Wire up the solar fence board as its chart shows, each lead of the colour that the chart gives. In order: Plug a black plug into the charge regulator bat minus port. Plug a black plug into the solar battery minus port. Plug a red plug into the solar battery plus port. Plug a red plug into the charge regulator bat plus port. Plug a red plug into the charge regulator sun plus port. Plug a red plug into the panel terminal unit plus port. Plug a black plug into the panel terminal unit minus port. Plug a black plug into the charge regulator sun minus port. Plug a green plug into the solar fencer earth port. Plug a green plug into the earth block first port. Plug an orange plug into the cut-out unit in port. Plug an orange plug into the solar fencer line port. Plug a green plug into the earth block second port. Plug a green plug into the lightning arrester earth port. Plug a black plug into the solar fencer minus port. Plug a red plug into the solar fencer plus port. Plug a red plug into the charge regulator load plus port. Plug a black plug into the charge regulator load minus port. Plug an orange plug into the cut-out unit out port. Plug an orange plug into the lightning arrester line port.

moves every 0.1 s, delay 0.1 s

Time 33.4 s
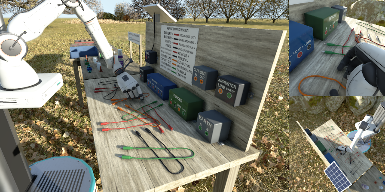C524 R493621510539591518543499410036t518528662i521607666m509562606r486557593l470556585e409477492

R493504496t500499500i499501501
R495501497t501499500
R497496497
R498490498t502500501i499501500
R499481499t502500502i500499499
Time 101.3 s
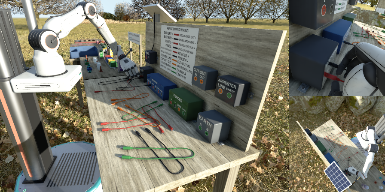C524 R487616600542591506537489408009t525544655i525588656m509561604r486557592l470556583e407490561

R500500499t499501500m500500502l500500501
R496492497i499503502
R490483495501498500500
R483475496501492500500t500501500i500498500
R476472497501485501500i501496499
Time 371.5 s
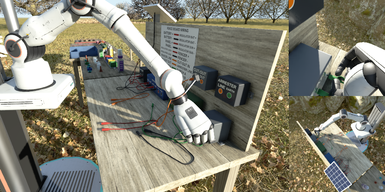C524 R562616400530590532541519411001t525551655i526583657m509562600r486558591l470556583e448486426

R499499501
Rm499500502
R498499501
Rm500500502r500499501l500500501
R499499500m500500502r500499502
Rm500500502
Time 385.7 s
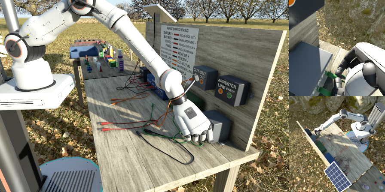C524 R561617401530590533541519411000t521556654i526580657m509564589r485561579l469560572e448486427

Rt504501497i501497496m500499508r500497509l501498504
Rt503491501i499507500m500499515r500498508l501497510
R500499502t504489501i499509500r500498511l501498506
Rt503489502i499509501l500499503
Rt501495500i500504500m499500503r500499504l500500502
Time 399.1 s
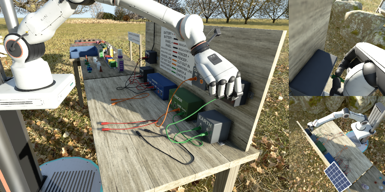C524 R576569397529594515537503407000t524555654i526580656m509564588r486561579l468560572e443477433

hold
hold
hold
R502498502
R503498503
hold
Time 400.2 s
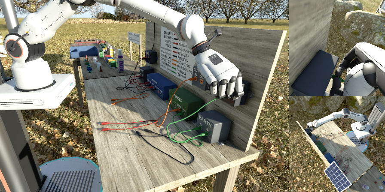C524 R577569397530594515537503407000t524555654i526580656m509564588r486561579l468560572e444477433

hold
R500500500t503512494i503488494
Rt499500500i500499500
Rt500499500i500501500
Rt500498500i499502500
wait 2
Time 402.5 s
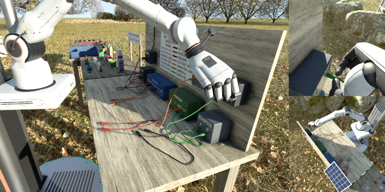C524 R574569396536591518537503407000t525551654i526583657m509561604r486557590l470556581e439472432

Rl500500502
Rr500501502l501500502
Rl501500502
hold
Rl500499501
R499500500
R498501500
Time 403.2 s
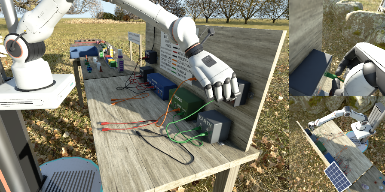C524 R574569396536591518538503407000t525551654i526583657m509561605r486557594l470556584e439472432

R498501500
hold
hold
Rt499505500i500495500
hold
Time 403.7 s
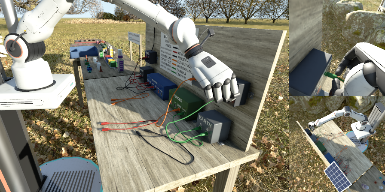C524 R574569396536591518538503407000t525551654i526583657m509561605r486557594l469555584e439472432

Rt500504500i500501500
Rt501506496i501493495m500501499r500500498l501500499
Rt501503498i501495497m500501497r500500496l501501497
Rt501502499m500500496
hold
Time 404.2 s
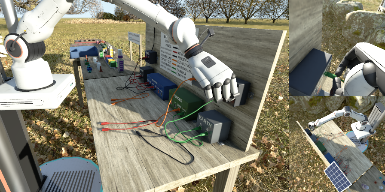C524 R574569396536591518537503407000t524554654i526580656m509562603r486557591l470556582e439472432

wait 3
R500500501
hold
hold
R501500501
R502500502
R502500502
R503500503i500497499
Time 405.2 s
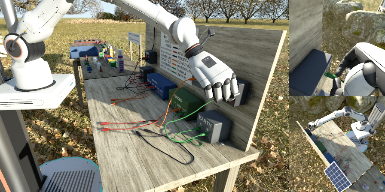C524 R574569396536591518537503407000t523554654i526580656m509562601r486557590l470556581e439472432

R504500503
R504501504
R503501504
R502501504t502504499r500501499l500500499
R502500504
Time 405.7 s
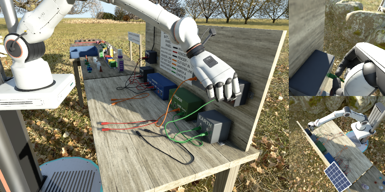C524 R576569397537591518537503407000t524554654i526580656m509562601r486557590l470556581e440473432

R503500504t502504498i501495498m500500499r500501498
R503499505
Rt501505497i501493497m500500498l501500499
hold
Rt501506497i501492496m500500498r499500499
Ri502491496l500500499
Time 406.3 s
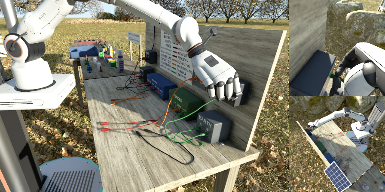C524 R576569398536591518537503407000t525555654i526581656m509562599r486558588l470556580e441474432

Rt501507497r500500498
R500499503t501508496i502490495m500500499
R499499502
R497499501
R496499500t501509495i502488494m500501499l501501499
R495499500
Rt501511495i502487494m500500499r499501498l500501499
hold
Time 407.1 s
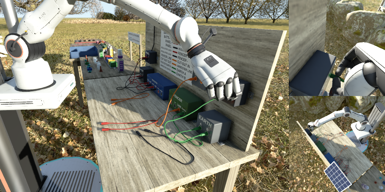C524 R576569398537591518537503407000t525555654i526581657m509563597r486558586l470557578e440473432

Rt501512494i503486493m500500499l500500499
R497500500t501510494i503488493
R498500501t500504498i501495498
R501500502t499500500i499500500m500500501l500500501
Rt499499500i499501500
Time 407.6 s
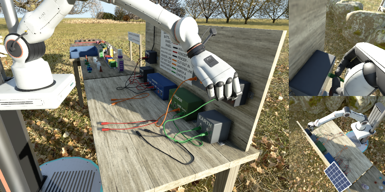C524 R576569397536591518537503407000t526555654i527581657m510563596r486559585l469557577e440473432

R499500501t500498500i499502500
Rt501497500i500503500
Rt500494500i499505500r500500501
Rt500492500i499507500m500500503r500498504l501499503
Rt499494500r501497505l501498504
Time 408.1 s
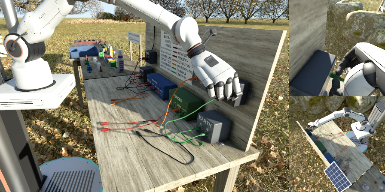C524 R576569398536591518538503407001t525552654i525585657m510562597r485559585l469557578e441473432

Ri500501499m499500503r501498505l501498504
Rm499499506r500500503l501500502
Ri500498500m499500503r500500503l501500503
R499498499m500500503r500501502
Rm500500502r500501502
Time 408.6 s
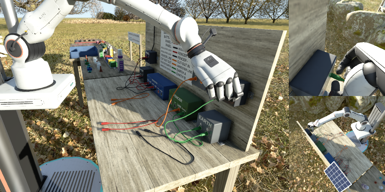C524 R576569398536591518538503407009t525545654i525589656m509561603r486557592l470556583e441473432

hold
hold
R495490499m500501501
R491481497499500499500
R487479496496498496500
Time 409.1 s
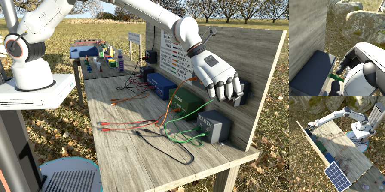C524 R576568397536591518537503407008t524546654i525589657m509561605r486557594l470555585e440472432

R485484496494496493500
R483489497493496492500
R483492497494496493500
R484495498495496494500
R485496498496496495500
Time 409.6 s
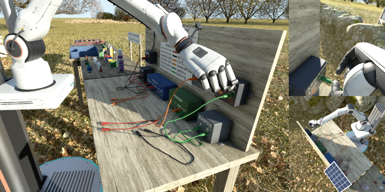C524 R568559395546588511542489410008t524546654i525589657m509562605r486557594l470555585e430462433

R485497499497496496500
R485498499497497496500
R485499498497497496500
R485499498498496497500
R485499498498496497500
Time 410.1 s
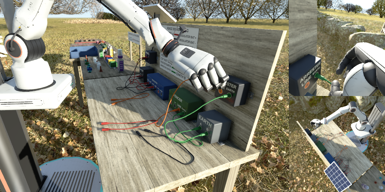C524 R561558394553585508547479414008t524546654i525589657m509562605r486557594l470555585e423457433

R484499499498496497500
R483500499498495497500
R482499498498495497500
R479501499499495497500
R478501500499494498500
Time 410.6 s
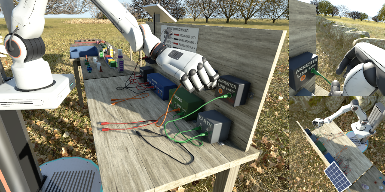C524 R553558393556582509553472420008t524546654i525589657m509562605r486557594l470555585e417453432

R475502501499493498500
R473503502500492498500
R471506503500491500500
R470507504501490501500
R468509505501489501500
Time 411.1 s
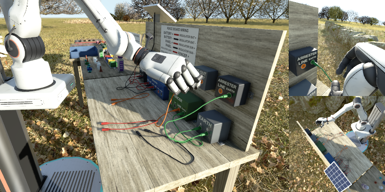C524 R539560394558580515562469428008t524546654i525589657m509562605r486557594l470555585e409449431

R467511506501488502500
R467515508502487504500
R467519508502486505500
R468523509502484506500
R469525509502483506500
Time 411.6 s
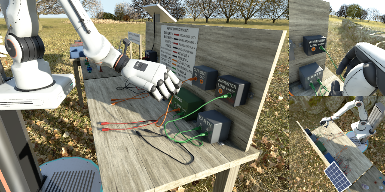C524 R521567399549583529578473444008t524546654i525589657m509562605r486557594l470555585e403447428

R472527508501483507500
R476528507500482507500
R480528506500482506500
R482528505500482506500
R485528504499482506500
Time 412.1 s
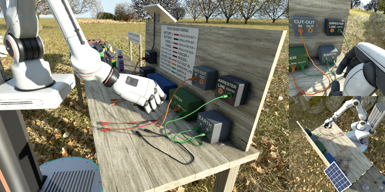C524 R506582405527587542595484472008t524546654i525589657m509562605r486557594l470555585e407451419

R487528503498482505500
R490527502498482504500
R492526502498482504500
R494526501498482504500
R495525501498482504500
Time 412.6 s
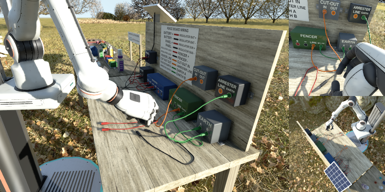C524 R498598407503589545600493506008t524546654i525589657m509562605r486557594l470555585e417460409

R497523500498483503500
R498521500498483502500
R499516500498486501500
R499511500499491501500
R499505500499496500500
